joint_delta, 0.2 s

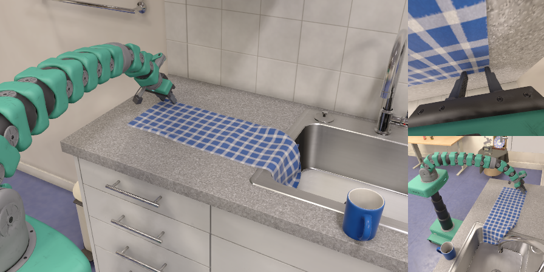R joints -19 30 2 3 -15 14 25, 915 197 18, 62 -2 -79, 3 100 0, 39. Torso joints 437. Camera -257 -625 713, 74 43 -51, 49 -87 -1

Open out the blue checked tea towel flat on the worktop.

R499504498494502504501501
